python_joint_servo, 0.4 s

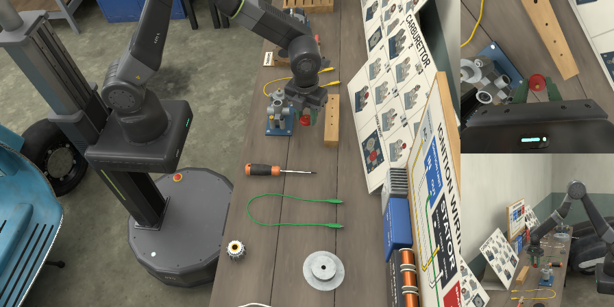R joints -11 45 87 0 48 -52, 569 32 897, 0 0 -100, 89 -45 0, 35. Torso joints 480. Base. Camera 635 -717 1732, -25 57 -78, 97 18 -18
arm.servo_j([-0.191, 0.789, 1.513, 0.001, 0.837, -0.914])
arm.gripper.move(0.035)
torso.move(0.480)
base.move(0.000, 0.000, 0.000)

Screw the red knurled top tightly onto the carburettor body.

arm.servo_j([-0.219, 0.686, 1.563, 0.001, 0.892, -1.670])
arm.gripper.move(0.001)
